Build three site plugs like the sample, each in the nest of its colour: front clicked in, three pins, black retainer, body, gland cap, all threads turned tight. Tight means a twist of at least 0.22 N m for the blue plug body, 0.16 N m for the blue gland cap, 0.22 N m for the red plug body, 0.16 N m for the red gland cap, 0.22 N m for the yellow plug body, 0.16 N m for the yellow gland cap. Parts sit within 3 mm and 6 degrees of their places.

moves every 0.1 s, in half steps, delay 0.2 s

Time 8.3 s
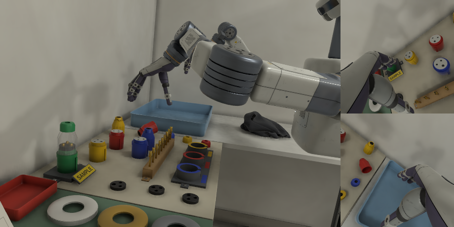C513 R536525583500600500402500520096t515488623i521606624m504606625r487607622l472604602e619528604 L489542471500600500598500480096t515512623i521394624m504394625r487393622l472396602e529512386

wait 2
L504502504504500498500
L508506510510500494500
L514508518516498488500e502502492
L520510524522496484500e502498494
L526510530528496478500e504500486
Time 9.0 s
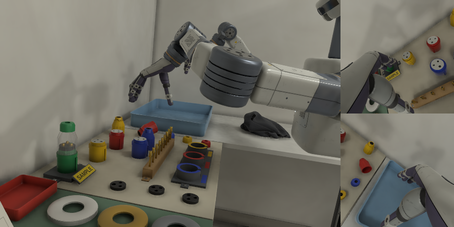C513 R536525583500600500402500520096t515488623i521606624m504606625r487607622l472604602e619528604 L491543473503600504598498480096t515512623i521394624m504394625r487393622l472396602e529513385

L534510538536494472500e504506486
L540506542542492466500e504508486
L544498546546488460500e506508480
L548490548552484452500e506512480
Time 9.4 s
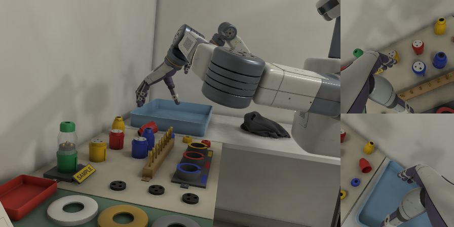C513 R536525583500600500402500520096t515488623i521606624m504606625r487607622l472604602e619528604 L497545480518595526597486482096t515512623i521394624m504394625r487393622l472396602e530513383

L550478550556478444500e508508476
L548464548561474437500e508508478
L542450546563470429500e510512472
L532438540565466421500e510514474
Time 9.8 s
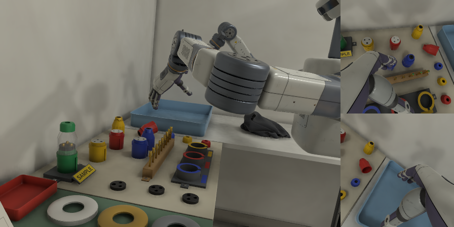C513 R536525583500600500402500520096t515488623i521606624m504606625r487607622l472604602e619528604 L508541492541568561590459484096t515512623i521394624m504394625r487393622l472396602e531515379

L516426528565462413500e512516470
L498416516567458403500e514516468
Re500498500 L474410502567456395500e514514470
Re498502500 L454416488565456391500e514514470
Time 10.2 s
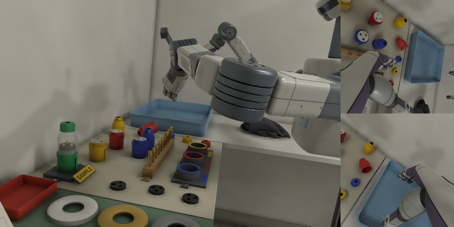C513 R536525583500600500402500520096t515488623i521606624m504606625r487607622l472604602e619528604 L513525500543506590560424476096t515512623i521394624m504394625r487393622l472396602e533517374

L436422473565456387500e516512474
L426430463567458385500e512514476
Re500500500 L424440457565462387500
L430452455563466391500
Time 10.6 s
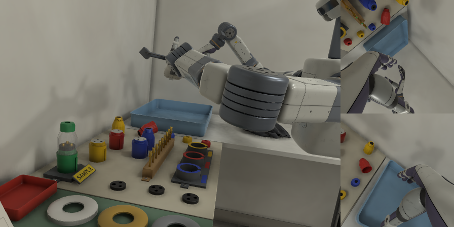C513 R536525583500600500402500520096t515488623i521606624m504606625r487607622l472604602e619528604 L501506497493447584505415447096t515512623i521394624m504394625r487393622l472396602e536519368

L436470455561470393500
L440484457559472395500e502508496
L448506460555474396500e500510498
L458528462551474396500
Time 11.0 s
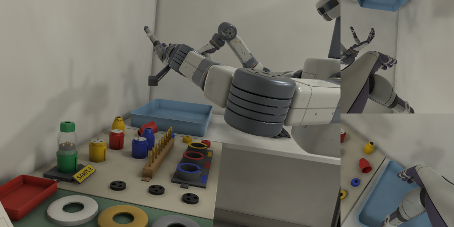C513 R536525583500600500402500520096t515488623i521606624m504606625r487607622l472604602e619528604 L484497487431447549470459414096t515512623i521394624m504394625r487393622l472396602e538520365

L470548462547474396500
L482562464543474400500
L498572468537474404500
L512580470531472406500
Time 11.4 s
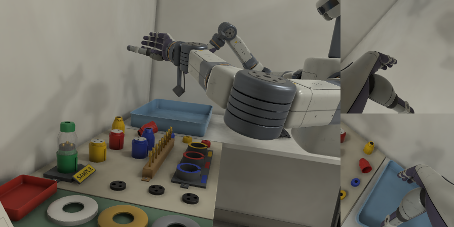C513 R536525583500600500402500520096t515488623i521606624m504606625r487607622l472604602e619528604 L475505477403498523477514404096t515512623i521394624m504394625r487393622l472396602e538521365

L526580472525472410500
L534578472521472414500
L542572468519470418500
L546562462517466424500
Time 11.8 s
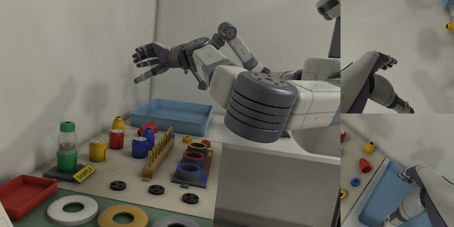C513 R536525583500600500402500520096t515488623i521606624m504606625r487607622l472604602e619528604 L479524471417555510514538408096t515512623i521394624m504394625r487393622l472396602e538522365

L546554458513464428500
L544542454511462434500
L540532454509462442500
L536520456506464452500
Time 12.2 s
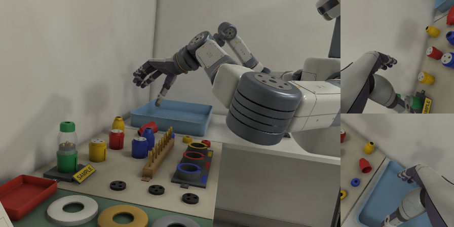C513 R536525583500600500402500520096t515488623i521606624m504606625r487607622l472604602e619528604 L490537463455589503553530421096t515512623i521394624m504394625r487393622l472396602e539523363

L532514460504468458500
L528510466502472466500
L524506472502478472500
L518504480500484480500
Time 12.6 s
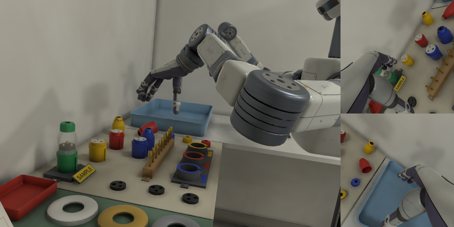C513 R536525583500600500402500520096t515488623i521606624m504606625r487607622l472604602e619528604 L498542454486599500578511438096t515512623i521394624m504394625r487393622l472396602e541522361

L512502486500490486500
L506500494500494492500
L502500498
L500500500
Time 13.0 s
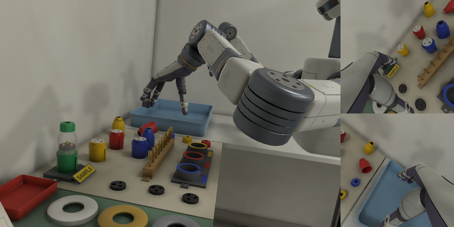C513 R536525583500600500402500520096t515488623i521606624m504606625r487607622l472604602e619528604 L502543450500600500585500447096t515512623i521394624m504394625r487393622l472396602e542521360

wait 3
Lr500504501
Li501500500m501500500r500524499l501512505
Li502500500m502500500r501558481l505543504
Lr502560455l507563481
Li502500500r502539450l505551457
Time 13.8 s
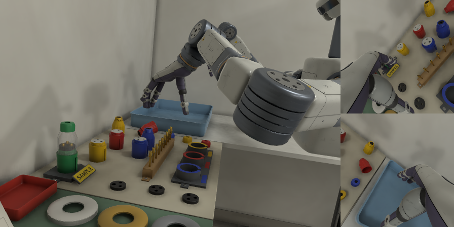C513 R536525583500600500402500520096t515488623i521606624m504606625r487607622l472604602e619528604 L503543450500600500585500447096t515512623i521394624m504394625r487400622l472398603e542521360

Ll503524457
Lr501501488
Ll500499491
L498498504t500492501i500508501m500508500r501500495l500499495
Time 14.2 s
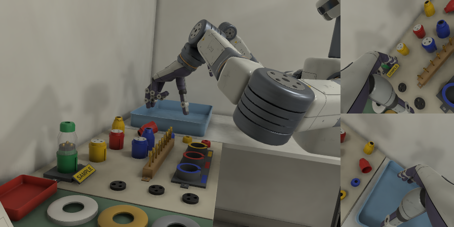C513 R536525583500600500402500520096t515488623i521606624m504606625r487607622l472604602e619528604 L503543450500600500585500447096t515512623i524395624m506394625r489460573l478463570e542521360

L494494516t500488501m500512500
L486496534t500492501i500507501m500511500
L473514560t500495500i500505500m500505500
L463538580t500492501i500505501m500503500
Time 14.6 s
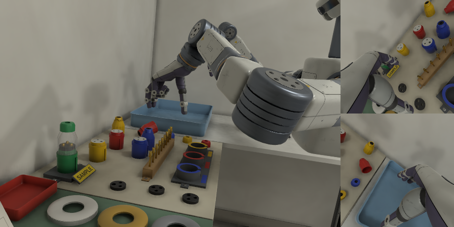C513 R536525583500600500402500520096t515488623i521606624m504606625r487607622l472604602e619528604 L502542451500600500585500447089t515505624i524401625m506401625r490460567l478461560e541521361

L459556590t500498500i500500499m500501500
L457562590500500502500t500491501i500503500m500505500
L459566590t500502500i500500499m501500500
L459566590i500501500
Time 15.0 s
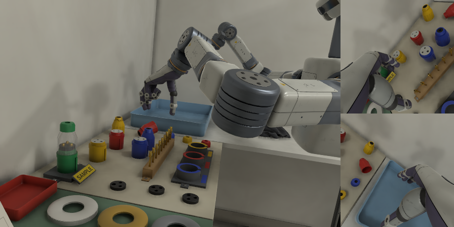C513 R536525583500600500402500520096t515488623i521606624m504606625r487607622l472604602e619528604 L495548466501600500585499447076t515497625i524406626m506407625r490460566l478461559e533523374

L459568590m500498500
L459568586
L461570584
L465566574
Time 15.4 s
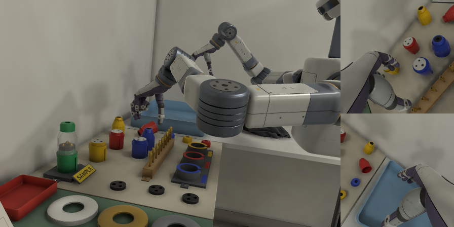C513 R536525583500600500402500520096t515488623i521606624m504606625r487607622l472604602e619528604 L487562484500600500585500447077t515499625i524407625m507407625r490460566l478461559e528529391

L476554552e498516554
L484538532
L492520512
hold
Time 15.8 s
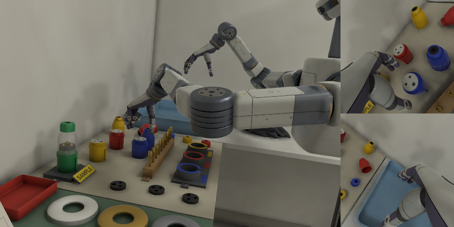C513 R536525583500600500402500520096t515488623i521606624m504606625r487607622l472604602e619528604 L480575499500600500585499447077t515499625i524407625m506407625r490460566l478461559e527535406

hold
hold
L504522502i500503500m500502500
L506544504t500497499i500505500m500505500
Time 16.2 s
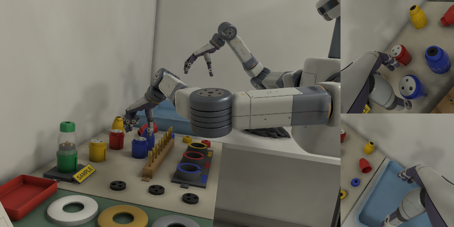C513 R536525583500600500402500520096t515488623i521606624m504606625r487607622l472604602e619528604 L479577500500600500585500447077t515499625i524407625m506407625r490460566l478461559e527535408

L504552502i500505500
L500542500t500497500i500504500m500504500
L500526500t500495500i500503500m500503500
L500512500t501482500i499509500m500509499r500499498l501499498
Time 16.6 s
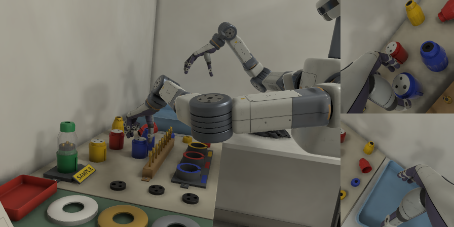C513 R536525583500600500402500520096t515488623i521606624m504606625r487607622l472604602e619528604 L480584500500600500585500447071t515497624i524411625m506411625r490460566l478461559e527539408

L500504500t500495500i500505500m500505500r499500500l501500500
L500504500t500496500i500505500m500505500
Lt500492499i500505500m500504500r500500501
Lt502468493i499515498m500514497r500499498l500500499
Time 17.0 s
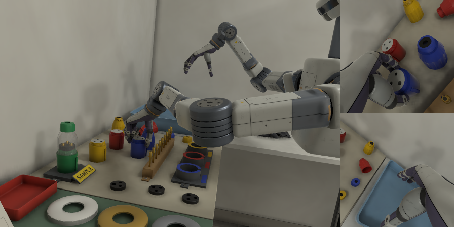C513 R536525583500600500402500520096t515488623i521606624m504606625r487607622l472604602e619528604 L480588501500600500585500447055t516487625i523417625m506417625r490460565l479461558e528541408

Lt505451483i498524495m500522493r500500497l500500497
Lt505448479i498527494m500525492r500500497l501500497
Lt506447478i497530493m499527491r500500497
Lr500500497l501499498
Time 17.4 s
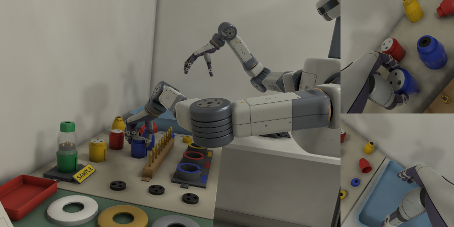C513 R536525583500600500402500520096t515488623i521606624m504606625r487607622l472604602e619528604 L480588501500600500585500447050t515485624i524419625m506419625r490460563l479461557e528541408

Ll500500498
Lr500500497l500500498
Ll500500498
L500488500
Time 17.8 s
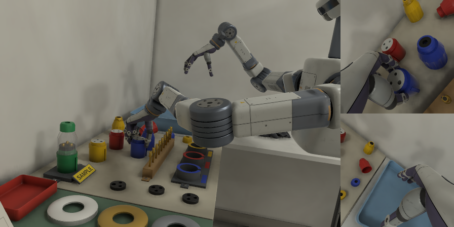C513 R536525583500600500402500520096t515488623i521606624m504606625r487607622l472604602e619528604 L480588500500600500585500447050t515484624i523419625m504420625r490460560l479461555e528541408

L502464498r500499498l500499498
L508432492
L520408482500504500500e492454476
L538406466500508500500r500499499l500499499e494452456
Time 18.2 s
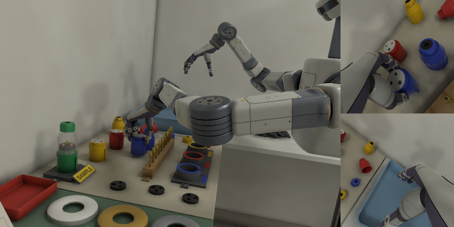C513 R536525583500600500402500520096t515488623i521606624m504606625r487607622l472604602e619528604 L480583500500600500585500448050t516485624i523419625m504420625r490459558l479460552e527540408

L556418448500510500500
L573444433500512500500
L581466425500514500500t505448477m501526491r499499499l500499499
L587484421500516498500
